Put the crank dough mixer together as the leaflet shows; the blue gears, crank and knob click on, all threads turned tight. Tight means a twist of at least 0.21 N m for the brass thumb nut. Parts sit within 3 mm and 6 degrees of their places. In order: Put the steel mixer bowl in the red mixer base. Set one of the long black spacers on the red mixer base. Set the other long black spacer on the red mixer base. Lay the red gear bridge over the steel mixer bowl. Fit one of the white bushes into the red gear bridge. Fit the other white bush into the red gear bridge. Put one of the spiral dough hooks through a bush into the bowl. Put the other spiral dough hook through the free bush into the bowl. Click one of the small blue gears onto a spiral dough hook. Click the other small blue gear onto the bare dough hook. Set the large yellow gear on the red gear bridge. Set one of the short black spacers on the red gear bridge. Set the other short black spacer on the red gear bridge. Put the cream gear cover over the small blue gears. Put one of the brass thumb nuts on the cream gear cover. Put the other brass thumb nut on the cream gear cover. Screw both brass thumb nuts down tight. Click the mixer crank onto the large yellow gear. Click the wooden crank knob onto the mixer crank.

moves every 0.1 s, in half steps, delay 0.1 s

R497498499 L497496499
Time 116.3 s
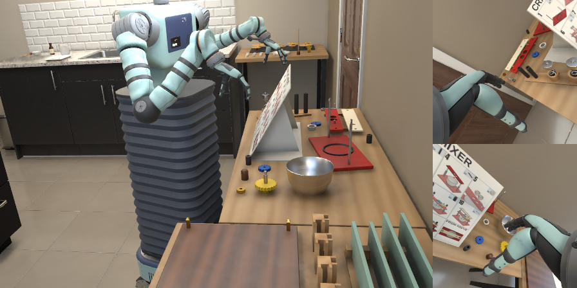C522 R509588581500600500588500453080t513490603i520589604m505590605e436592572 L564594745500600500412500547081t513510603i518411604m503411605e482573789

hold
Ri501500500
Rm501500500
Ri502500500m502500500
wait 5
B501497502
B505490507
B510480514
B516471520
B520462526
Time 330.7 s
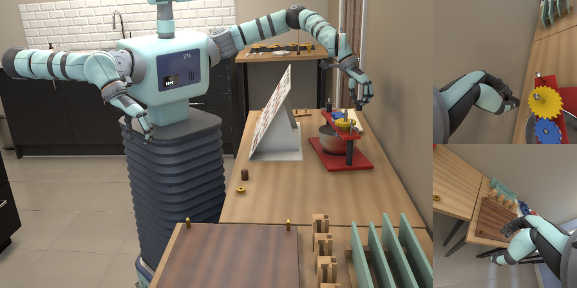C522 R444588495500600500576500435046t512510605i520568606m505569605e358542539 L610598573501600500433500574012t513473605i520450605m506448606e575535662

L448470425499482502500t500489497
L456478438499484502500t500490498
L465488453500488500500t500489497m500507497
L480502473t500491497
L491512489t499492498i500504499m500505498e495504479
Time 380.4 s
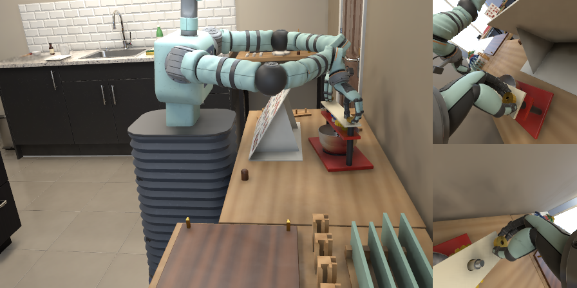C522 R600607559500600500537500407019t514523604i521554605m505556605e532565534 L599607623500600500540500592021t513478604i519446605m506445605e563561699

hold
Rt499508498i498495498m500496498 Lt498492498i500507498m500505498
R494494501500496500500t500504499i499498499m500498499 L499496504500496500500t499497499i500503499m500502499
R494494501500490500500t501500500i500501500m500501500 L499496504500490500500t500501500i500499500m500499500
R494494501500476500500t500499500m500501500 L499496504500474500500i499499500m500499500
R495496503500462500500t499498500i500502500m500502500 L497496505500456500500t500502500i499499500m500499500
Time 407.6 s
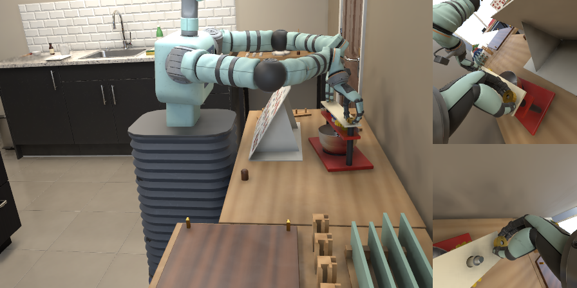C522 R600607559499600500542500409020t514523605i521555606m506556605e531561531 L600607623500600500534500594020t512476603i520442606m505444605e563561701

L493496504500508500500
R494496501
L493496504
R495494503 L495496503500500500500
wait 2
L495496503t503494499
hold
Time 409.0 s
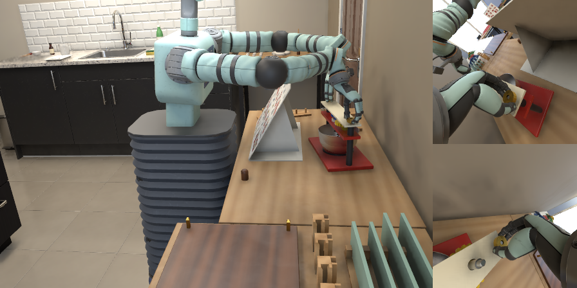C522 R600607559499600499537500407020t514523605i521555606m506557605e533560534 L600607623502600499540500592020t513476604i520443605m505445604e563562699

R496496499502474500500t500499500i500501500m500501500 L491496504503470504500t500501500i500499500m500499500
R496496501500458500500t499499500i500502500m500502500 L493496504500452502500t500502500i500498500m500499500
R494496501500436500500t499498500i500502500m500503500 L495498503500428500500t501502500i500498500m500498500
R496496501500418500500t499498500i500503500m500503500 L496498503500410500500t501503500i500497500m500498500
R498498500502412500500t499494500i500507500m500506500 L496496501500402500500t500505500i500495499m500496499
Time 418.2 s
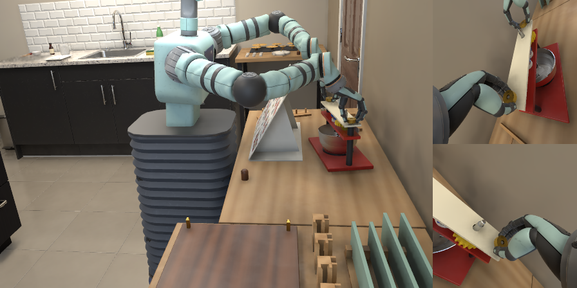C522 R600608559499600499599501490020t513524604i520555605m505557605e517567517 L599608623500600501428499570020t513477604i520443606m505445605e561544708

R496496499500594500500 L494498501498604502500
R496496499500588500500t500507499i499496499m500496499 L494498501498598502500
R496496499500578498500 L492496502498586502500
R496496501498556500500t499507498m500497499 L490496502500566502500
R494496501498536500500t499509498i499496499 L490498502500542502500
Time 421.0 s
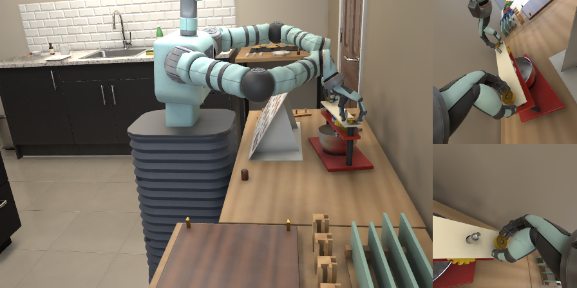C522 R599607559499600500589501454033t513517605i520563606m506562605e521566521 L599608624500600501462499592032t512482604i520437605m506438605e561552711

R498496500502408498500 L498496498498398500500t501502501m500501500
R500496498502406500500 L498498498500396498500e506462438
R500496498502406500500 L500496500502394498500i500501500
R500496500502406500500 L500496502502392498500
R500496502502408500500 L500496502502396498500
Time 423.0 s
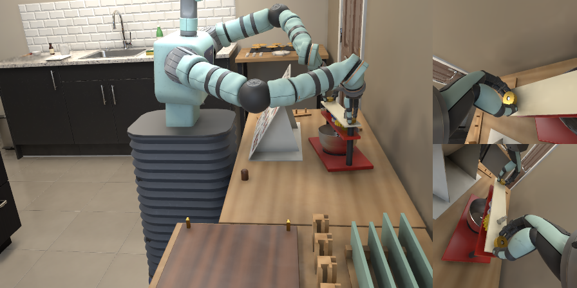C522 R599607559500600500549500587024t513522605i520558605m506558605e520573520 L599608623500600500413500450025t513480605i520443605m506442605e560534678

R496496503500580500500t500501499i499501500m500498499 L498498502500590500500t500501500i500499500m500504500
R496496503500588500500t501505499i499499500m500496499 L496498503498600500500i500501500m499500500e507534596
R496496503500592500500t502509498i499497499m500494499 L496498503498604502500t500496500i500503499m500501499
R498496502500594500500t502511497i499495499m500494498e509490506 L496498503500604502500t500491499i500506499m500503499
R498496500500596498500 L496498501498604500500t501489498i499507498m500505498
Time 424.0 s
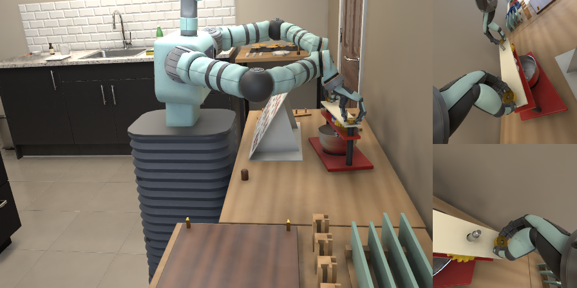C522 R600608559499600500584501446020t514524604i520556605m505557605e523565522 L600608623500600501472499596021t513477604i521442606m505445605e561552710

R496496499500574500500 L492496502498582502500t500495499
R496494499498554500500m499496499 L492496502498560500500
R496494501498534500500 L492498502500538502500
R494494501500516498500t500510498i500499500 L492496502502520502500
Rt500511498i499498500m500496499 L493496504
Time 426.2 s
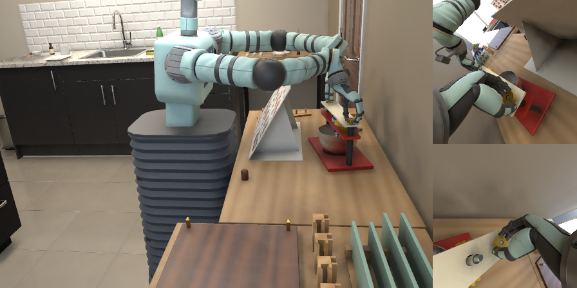C522 R600608559499600499550500413023t514521605i520557605m505557605e531561531 L599608623501600500524500597023t513478604i521441606m506443606e563562702

R496496501502420500500t499498500i500503500m500504500 L496498503502410502500t500503500i500497500m500498499
R498496498500412498500t499494500i500505500m500505500 L496496501500402500500t500504501i499496500m500495500
R498498500500408498500t500495500 L494496499498400500500t500504501m500495500
R498498500502408500500 L496498501498400500500
R498496500502408500500 L498498500500398500500t500502500m500499500e502450461
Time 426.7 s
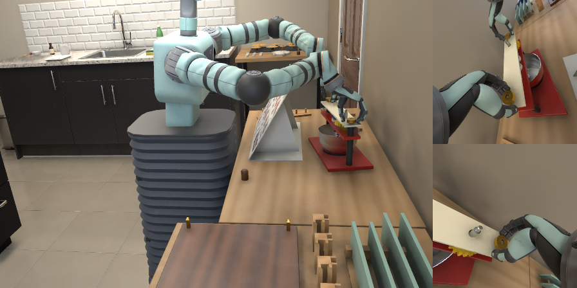C522 R599608559500600499596500473034t513516605i520563605m505563605e520567519 L599608624500600501442499582034t513483604i520437606m506437605e561549710

R498496500502408500500t500499500 L500496500500396500500
R500496498502406500500 L500496500502394498500t500501500
R500496500502404500500 L500496500502394498500i500501500
R498498502502406500500 L500496500502394500500
R498496502502414498500 L498496502502404500500
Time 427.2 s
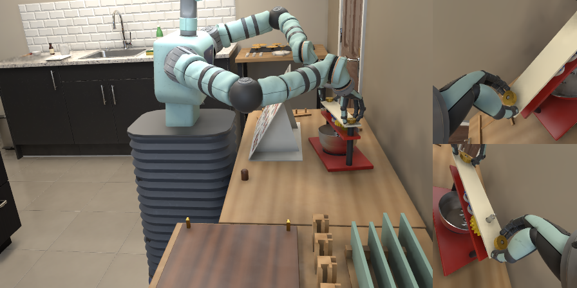C522 R599608559499600500582501558035t513515605i520563605m505563605e514570515 L599608623499600499400499497035t513484604i520437606m506437605e562538695

R498496502500424498500 L498494502502416498500
R497496505500444498500 L496494503502438500500
R497496505500466500500 L496496503502462500500
R497496505498484500500 L496496503502480500500
R496496503498494500500
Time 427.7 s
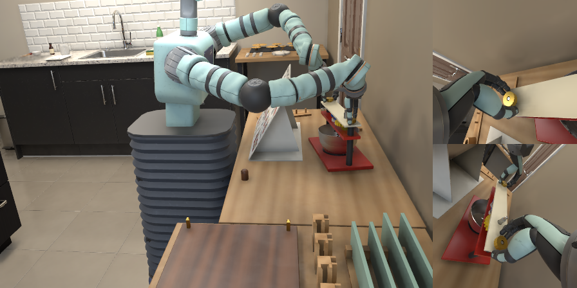C522 R600607559500600501541499591035t513515605i520563605m505563605e521573522 L599608623500600500419500441035t513484604i520437606m506437605e559533676

hold
hold
R498496502500502500500t500502500i500498500m500498500 L498498502500502500500t500499500i500503500m500502500
R498496502500504500500t500506500i500495500m500495500 L498498502500504500500t500495500i500507500m500505500
R498498502500506500500 L498498502500506500500
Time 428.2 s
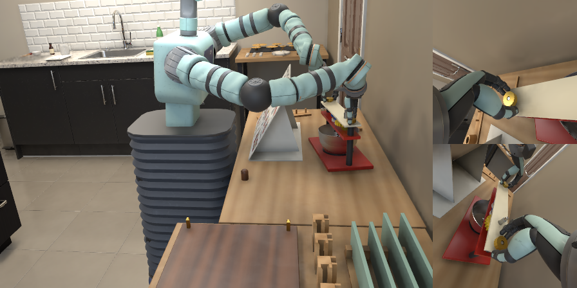C522 R599607559500600500540500592034t513516605i520563605m505562605e522572522 L599608623500600500419500441034t513484604i520439606m506438605e559533674

R498498502500510500500t500505500i500495500m500495500 L496496503500510500500i500507500m500505500
R496496503500524498500t500505500i500495500m500495500 L496496503500526500500t500496500i500507499m500505500
R496496503500542498500t500504500i500495500m500495500 L498498502498546500500t500496500i500505500m500505500
R498496502500564500500t500505500i500494500m500499500 L496498503498570500500t500501500i500501499m500505500
R498496500500580500500t500503499i499499500m500498499 L496498503500590500500m500505500e512524587
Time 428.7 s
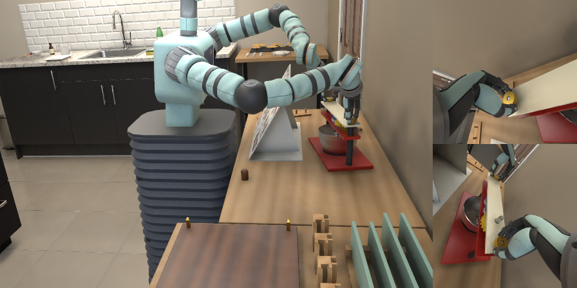C522 R600608559500600500562500578022t513522605i521556606m505557606e518573519 L599608623500600500406500466022t513480605i521445606m506445605e560534681

R496496501500588500500t501507498i499497499m500496498 L496498501500600500500t500497500i499505499m500501500
R496496501500592500500t502511496i498495498m500493497 L496498501498604502500t500492499i499508499m500502499
R498496500500594500500t502510497 L496498501498604502500t501488498i498510498m500504498
R498496500500596500500 L494498501498606500500t501489497i498511497m500505497
R496496501500594498500 L494498501498604500500i498512497m500506497
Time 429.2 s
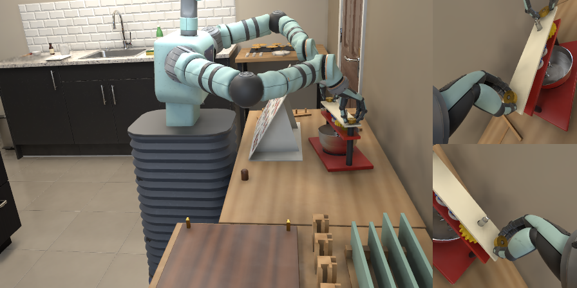C522 R600608559499600500599501514020t513523604i520556605m506557605e514566515 L599608623500600501412499548021t512478605i521443606m505446606e561542704

R496494501500592498500 L494498501498602500500i498511497
R496494501500594500500 L494498501498604502500t502492498
R496496501500594500500t499508498i499495499m500495499 L494498501498604502500i498512497
R496494501500586500500t499507499i499496499m500496499 L492498502498596500500
R496494501498574500500t498507499 L493498504498582500500
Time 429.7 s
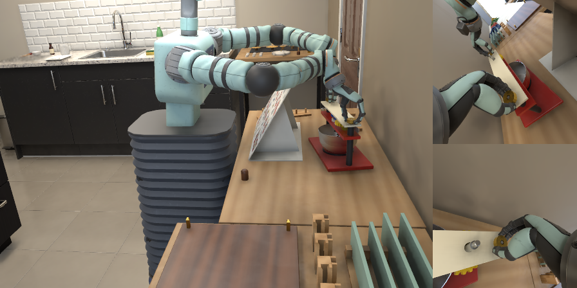C522 R600608559500600500567501426021t514523604i520556605m506557605e526563525 L600608623501600501500499600020t512477604i520443606m506445605e562556708

R496494501498552498500 L493498504500560502500
R494494501500532498500 L493498504500538502500
R494494501500516500500 L493496506500518500500
Rt500510497
Rt500511497i499495499
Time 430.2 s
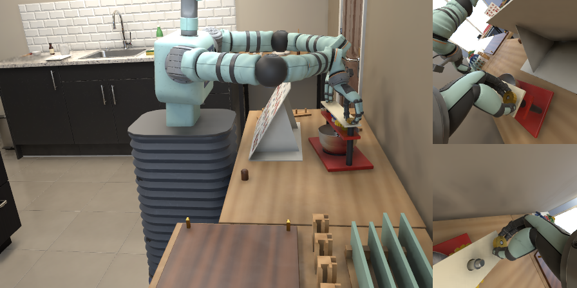C522 R600608558500600500537500407021t513522605i520556605m506556605e532558533 L599608623501600499539500592020t511477604i520444606m506445605e563562699

Rt500512497
R496496503 L496496503500500500500
Lt504491498
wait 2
L496496503500500500500
hold
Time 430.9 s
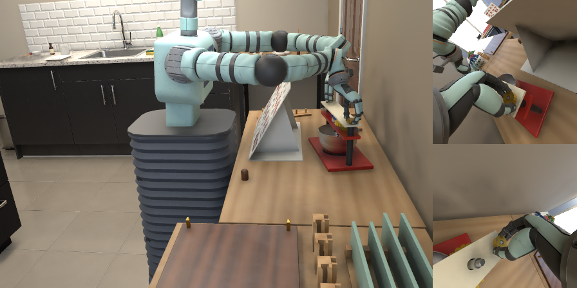C522 R600608559500600500537500407021t513523605i520556606m506556605e533558533 L600608622502600499540500592020t512477604i520444606m506446605e563562699

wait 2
Lt504490498m499505499
R496496503500498500500t500505498i500497499m500498499 L495498505500496502500t502495499i499505499m500502499
R496496503500494500500t499500500i500499500m500499500 L493498506500492502500t499500500i500500501m501500500
R496496501500482500500t500499500i500501500m500501500 L493498507503480504500t500501500i500499500m501499500
R496496503500466500500t500498500i500502500m500502500 L495498505502462502500t500502500i500498500m500499500
R496496503500448500500t500498500i500503500m500503500 L495498505500440500500t501503500i500498499m500499499
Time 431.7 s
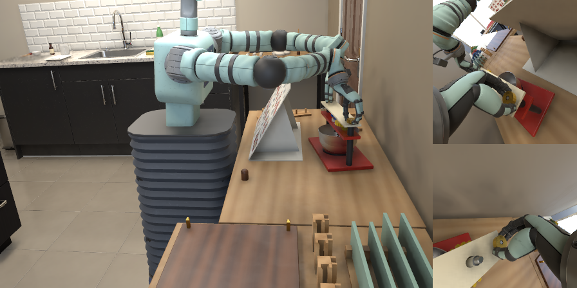C522 R600608558499600500546500411023t513521605i520557606m506557605e532559532 L599608623501600500529500596023t511478604i521443607m506443606e563562701

R496496503500428500500t500497500i500503500m500503500 L497498505500418502500t501503500i500497499m500498499
R496496501500416500500t500495500i500505500m500506500 L496496503500404502500t501506500i499492499m500494499
R498496500502410498500m500504500 L496496501500400500500t501504500m499494499
R498498500502410500500 L498496498498400500500
R498498498500410500500 L498496498498400500500i500500499m499498500
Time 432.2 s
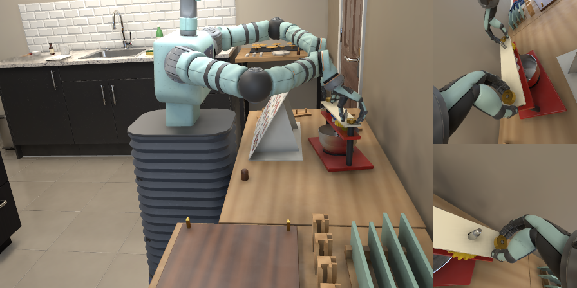C522 R599607559500600500594500465034t513516605i520563606m506563605e521565520 L599608624500600501450499587036t512484604i520435606m506437605e561550710

R500498498502408500500 L498498500500398500500i500502500m500501501e504458450
R500496500502406500500 L500498500500396498500
R498496500502406500500 L500496500502394498500
R498496500502406500500 L498496500502394498500i500501500
R498496502502408500500 L498496502502396500500e491466396
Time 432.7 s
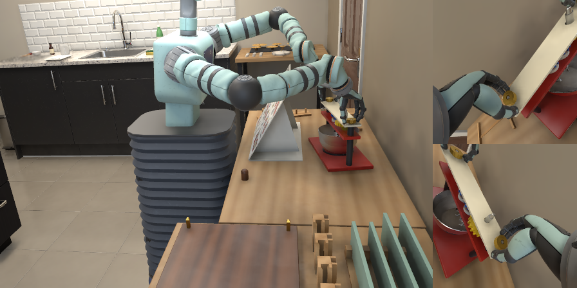C522 R599608558499600500587501550035t513515605i520563606m506563605e514569515 L599608623499600500400499507036t513484604i520436606m505437606e562538697

R498496502500418498500 L498496502502408500500
R498496502500434498500 L498494500502426500500
R499496504500456500500 L496496503502450500500
R497496505500474500500 L496496503502472500500
L496496503500488500500
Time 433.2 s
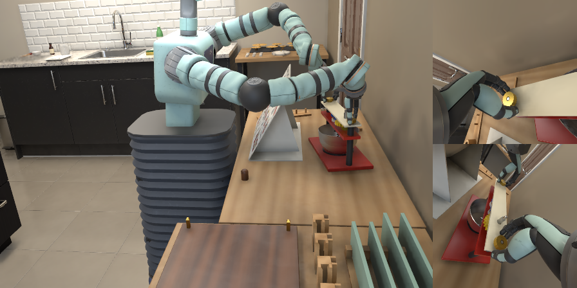C522 R600608558500600501542499591035t513515605i520564606m506563605e521572521 L599608623500600500418500443035t513484604i520437605m505437606e559532675

hold
R498496502
hold
Rt500506500i500494500m500495500 Lt500496500i500505500m500505500
L498498502500502500500t500495500
R496496503498504500500t500506500i500493500m500495500 L496498503500504500500i500505500m500506500
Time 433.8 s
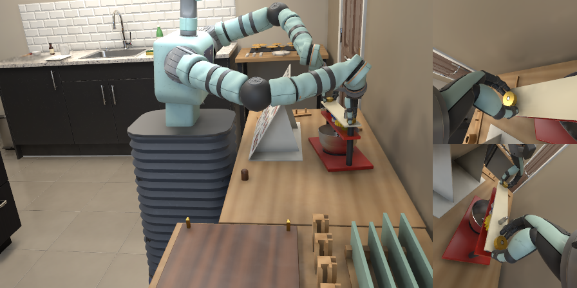C522 R600608559500600501540499592034t513516605i520563606m506562605e522572522 L599608623500600500420500440034t513484604i520437605m505438606e558532674

R496496503498506500500t500505500i500493500m500495500 L496496503500508500500t500496500i500506500m500506500
R498496502500514498500t500505500i500493500m500499500 L498496502500516500500t500496500i500506500m500506500
R498496502500530500500t500501500i499497500 L498496502500532500500t500501500i500506500m500506500
R496498501500548500500t500505499i499497499m500498499 L498498502500552500500i500501500
R496498501500568500500t501509497i498495497m499495498 L496498503498576500500t500495499i500503499m500502499
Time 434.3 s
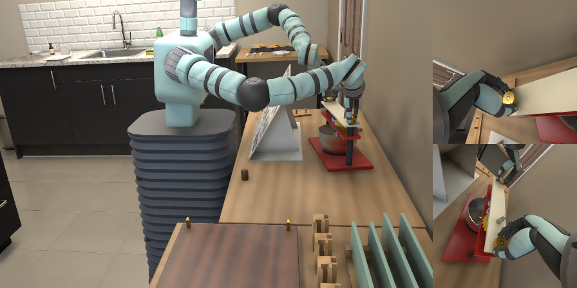C522 R600607559500600500548500588022t513521605i521556606m506558606e520572520 L599608623500600500414500449022t513480605i520444606m505445606e559532677

R498496502500582500500t502511497i499493498 L496498503498592500500t500491498i499505498m500503498
R498496502500590500500 L496498501498600500500t501488497i499507498m500505497
R498496500500594498500t502511497i499493498m500495498 L496498501500604500500
R498496500500596498500 L496498501500606500500t501491498i499508498
R498496500500596500500m500495499 L496498501498606502500
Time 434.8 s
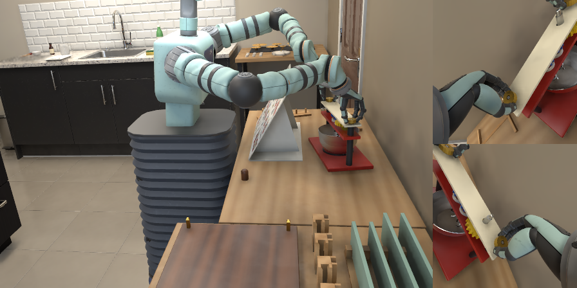C522 R600608559500600499597501526020t513523604i521555606m505557605e514566514 L599608623500600501407500536020t513477604i520444606m505446605e562540701

R498496498502594500500 L494498501498604502500
R496494499500592498500 L494498501498602500500t500493498e502568522
R496496499500592498500t500508498i499495499m500497499 L494498501498602500500
R496496501500592500500 L494498501498600502500
R496494499498584500500 L494496501498592502500
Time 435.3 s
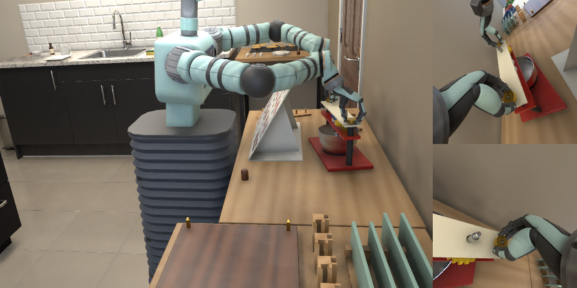C522 R600608559500600500581500441020t514523604i521555605m505556605e524562522 L600608623501600501478499598020t513476604i520443606m505446605e561554710

R496494499498568500500 L493496504498576502500
R496494501500546498500 L493498504500554502500
R494494501500528498500t500510498 L493496504500532502500
Rt501511497i498494498m500496499
Rt501512497 L493496506502504500500
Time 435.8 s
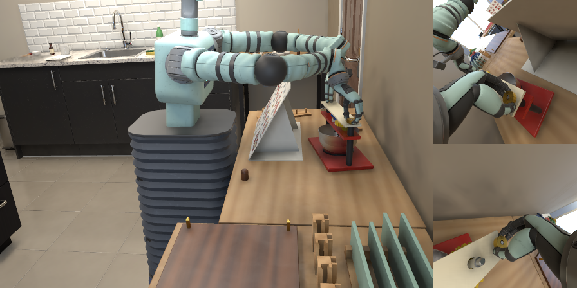C522 R600608559500600500538500408020t513522604i521554606m505556605e532558533 L600608623500600499538501592020t512477604i520443606m505445606e563563699

R496494501500500500500 L493496506t503493499
hold
L493496506500500502500
hold
R496496503 L496496503500500500500
hold
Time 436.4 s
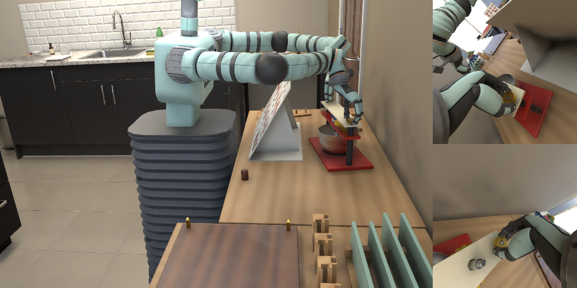C522 R600608559500600500537500407020t513522604i520554605m505556605e533557533 L599608623501600499540500592020t512477604i520443606m505445605e563563699

hold
hold
L496496503500500500500
hold
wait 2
R496496501500496500500t500510498i499495499m500497499 L495496505500494502500m500505498
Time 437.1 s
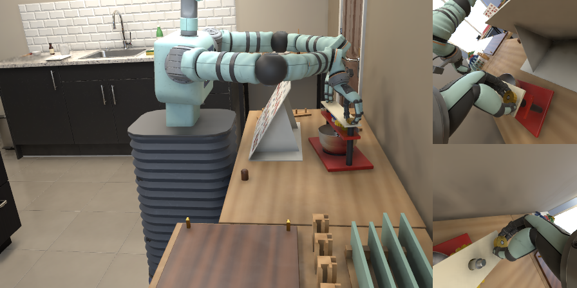C522 R600608559500600500537500407020t513522604i520555605m505556605e533558533 L600608623502600499541500591020t512477604i520444606m505446605e563563699

R494494501500488500500t500504499i500498499m500499499 L493496506503484504500t501497499i500503499m500502499
R494494501500474500500t500499500i500501500m500501500 L493496506503468504500t500501500i500499500m500499500
R496496501500458500500i500501500m500501500 L493498506500452502500
R494496501500436500500t499498500i500502500m500502500 L495498505500430502500t501502500i500498500m500499500
R496496501500420500500t499498500i500502500m500503500 L496496503500410502500t501503500i500498500m500499500
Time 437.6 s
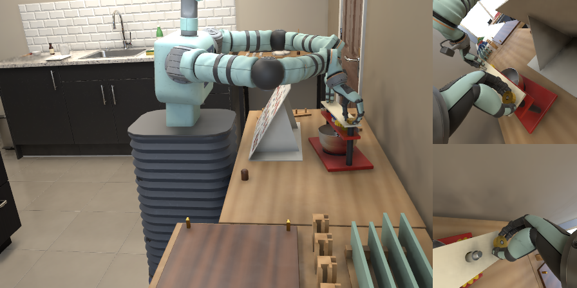C522 R600608559499600500559500419024t514520604i520557606m505557605e530560529 L599608623501600500512500599024t512478604i520442606m506443606e563561704

R498496500500412500500t499496500i500504500m500505500 L496498501500400502500t501505500i500495500m500497499
R498498502500410500500t500496500i499506499m500505500 L498498502500398500500t500505500i499494499m500494499
R498498502502408500500 L498498502498398500500
R498498500502408500500t500498500i500503500 L498498500498400500500i499497499
R498496500502408500500 L498496500500398500500i500501500m500499500e506460440
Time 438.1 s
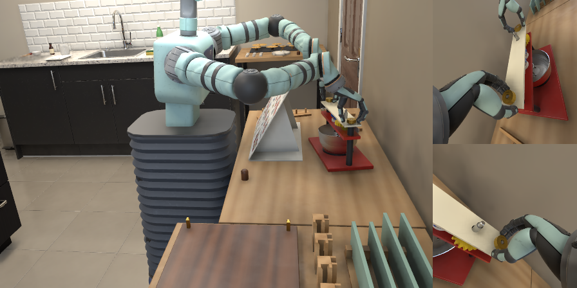C522 R599608559499600499600501491034t513517604i520564605m505563605e517565517 L599608624499600500428499569035t512484604i520436605m506436605e561547709

R498496500502408500500i500499500 L498496500502394498500i500501500m500501500
R498498498502406500500i500499500 L500496500502392498500
R498498500502406500500 L500496500502394500500
R498496502502414498500 L498496502502404500500
R498496502500424498500 L498496502502416500500
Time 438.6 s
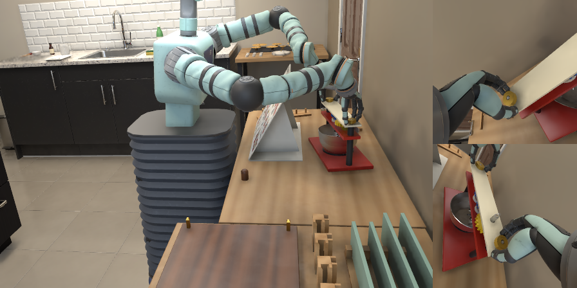C522 R599608559499600500576500565034t513516604i520563605m505563605e515569516 L599608623499600499401499487035t512484604i520436605m506437605e562537689

R499496504498444500500 L496496503502438500500
R497496505500464500500 L496496503502462500500
R496494503500482500500 L496496503502480500500
hold
hold
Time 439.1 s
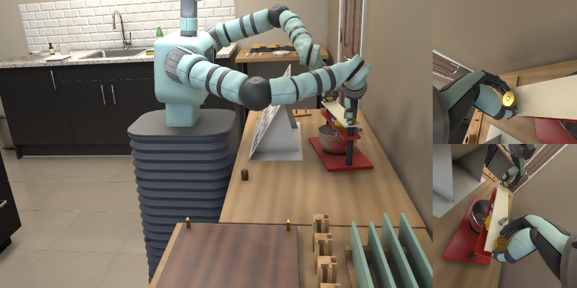C522 R599608559500600501539499592034t513516604i520563605m505563605e522571522 L599608623500600500420500440035t512484604i520436605m506437605e559534675

hold
R498498502500502498500t500502500i500499500m500499500 L498498502500502500500t500499500i500501500m500502500
R498498502500504498500t500505500i500495500m500495500 L498498502500504500500t500496500i500504500m500505500
R498496502498506500500 L496496503500506500500
R496496503498510500500t500504500i500495500m500495500 L496496503500512500500t500496500i500504500m500505500
R497496505500524500500t500504500i500495500m500495500 L499496504500526500500t500497500i500504500m500505500
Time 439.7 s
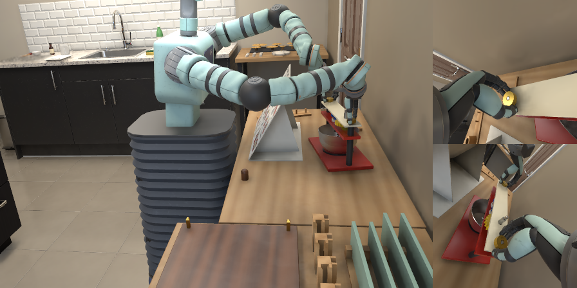C522 R600608558500600500542500591028t513519604i520560605m505560605e521571521 L599608623500600501418500442029t512482604i520439605m506440605e559534675

R498496502500542500500t500504500i500495500m500495500 L499498504498546500500t500497500i500504500m500505500
R498496500500562500500t499504500i500495500m500501500 L498498502498570500500t500501500i500504500m500505500
R496498503500580500500t500501499i500499499m500498499 L498498502500588500500t500502500i500504500m500505500
R496498501500590500500t500505498i499497499m500496498 L496498503500598500500t500499500i501500500m500501500
R498498500500594500500t502509498i499496499m500493498 L496498501498604500500t501494499i500502499m500502498e500532592
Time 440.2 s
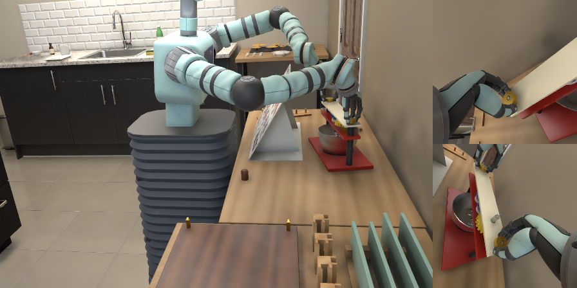C522 R599608559500600500579500562022t512522605i521556606m506558606e515569515 L599608623500600501400500491024t512481604i520443605m506446606e562538690

R498496500500594500500t502510498i499495499 L496498499498606502500t501490498i499504499m500504498
R496496501500594498500m499493498 L494498499500606502500t501489498i499506499m500505498
R496496499500594498500 L494498499498604500500t501491498
R496496499500592500500 L494496499498602500500t501493498i499507498
R496496501500594500500 L494496499498602502500i499508498m500507497
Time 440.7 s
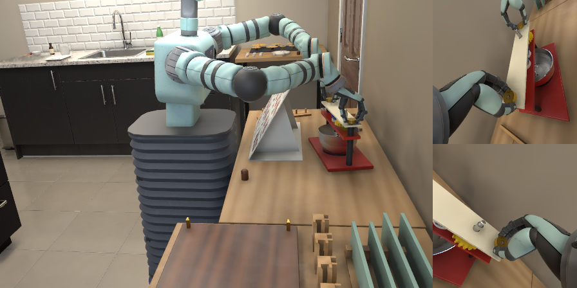C522 R600608559500600500598500478020t514523604i520556605m505557605e518563517 L599608624500600501438499579021t513477604i520441606m505445605e561546709

R496496501500594498500t499506499i499496499m500496499 L494498499498604502500
R496496501500586498500 L492496500498596502500
R496496499500574500500 L490496502498582502500
R494496499498552500500 L490496502498560502500
R494494501498532500500t499508498 L490496502500538502500t501494499m500506498
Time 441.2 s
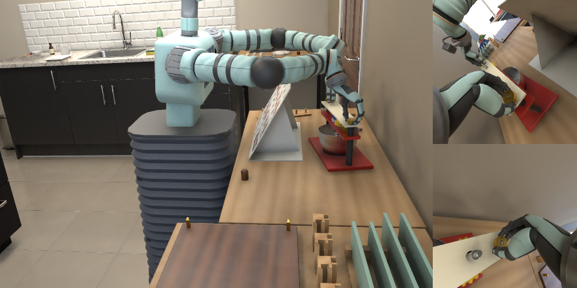C522 R600608559500600500551501414021t514522605i520555605m505556605e530558530 L600608623501600500523500597021t513477604i520441606m505445605e563561703

R494494501500516500500t499509497 L491496504502518502500
R494496501t499510497i499496499m500496498
Rt499511497m500495498 L491496506500502500500
hold
hold
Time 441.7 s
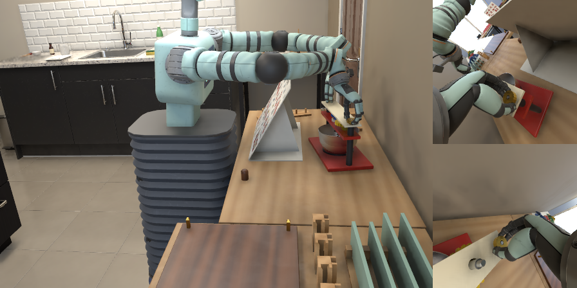C522 R600608559499600500537500407021t514522604i520555605m505556605e533556533 L600608623501600500539500592021t512477604i520442605m505445605e563562699

R495494503 L495496503500500500500
hold
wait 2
L496496503500500500500
hold
R496496503
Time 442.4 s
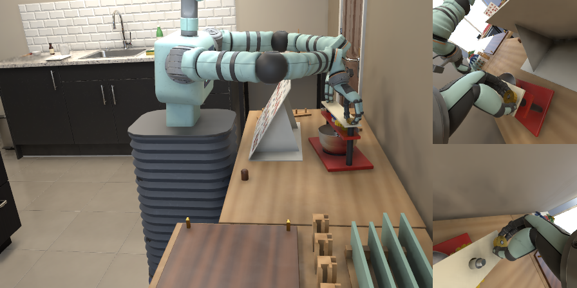C522 R600608559499600500537500407020t514523604i521556605m505557605e533556534 L600608623502600499540500592021t513477604i520442605m506446605e563562699

hold
hold
R496496503500500500500 L496496503500500500500
hold
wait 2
R496496501500494500500t499505499i499497499m500496499 L493496504501498504500t500496499i499504499m500503499
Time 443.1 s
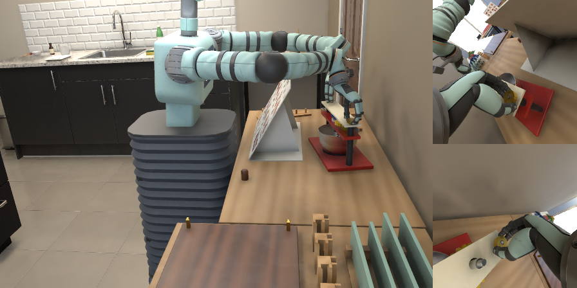C522 R600608559499600499537500407020t514523604i520556605m505557605e533556534 L600608623503600499540500592021t513477604i520442605m506446605e563562699

R494496499500488498500t500501500i500499500m500499500 L491496506503496505500t500499500i500501500m500501500
R494496499502474498500t500499500i500501500m500501500 L491496506503490504500t500501500i500499500m500499500
R494496501502456500500t500499500i500502500m500502500 L491496504500484502500t501502500i500499500m500499500
R496496503500436500500t499499500i500503500m500503500 L491498504500478502500t501503500i500498500m500499500
R496496503500420500500t499498500i500503500m500504500 L493498504500472502500t500503500i500498500m500498499
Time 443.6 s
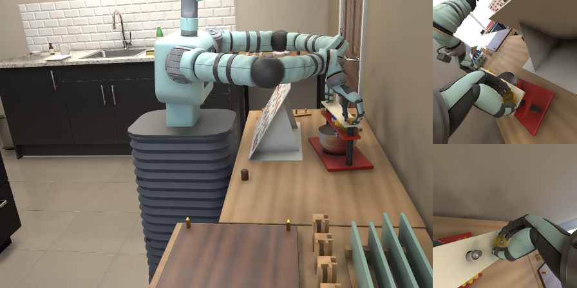C522 R600608559500600500559500420024t514521605i521558605m505558605e530559529 L599608623501600500531500595024t513478604i520440606m505443606e563562701

R496496501502410500500t499495500i500506500m500505500 L494498501500466502500t500505500i500496500m501493499
R498496500502404500500i500504500 L496498501500464502500i500497500m501493499
R498496500502404498500 L496496501500466502500m500494499
R498496500502404498500 L496496501500466502500m500499500
R500496500502404498500 L498498500500466500500
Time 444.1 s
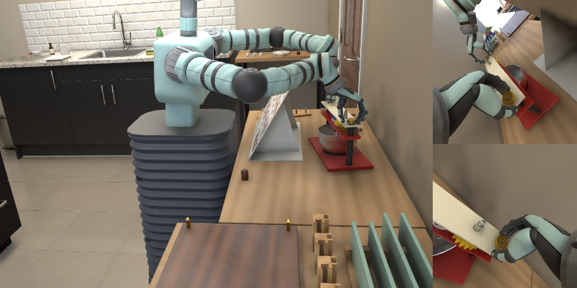C522 R599608559499600499600501492034t513516605i521563605m505563605e517564517 L599608623500600500500500600035t513483604i520436606m506435605e562559707

R500494500502404498500 L498498500500466500500i500501500e498476509
R500494500502404498500 L498496502500466500500
R500494500502406500500 L498496502500468500500
R498496500500416500500 L498498502500470500500
R498496502500428498500 L498498502500474500500
